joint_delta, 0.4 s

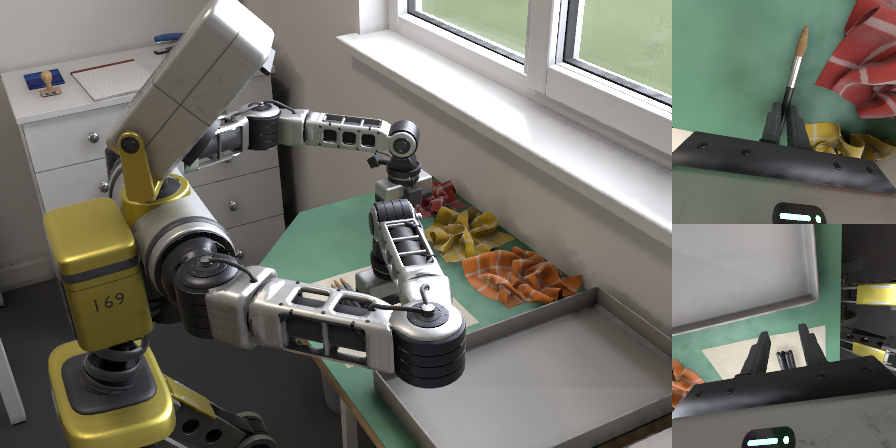R joints 92 54 -91 127 91 -90 -16, 344 -182 71, 0 0 -100, -100 1 0, 40. L joints 85 25 -92 60 88 -84 -52, 571 179 12, 0 0 -100, 100 3 0, 10. Torso joints 301. Base. Camera -151 -1078 875, 35 79 -50, 90 -44 -5

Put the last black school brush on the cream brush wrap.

L503501501504501496503497
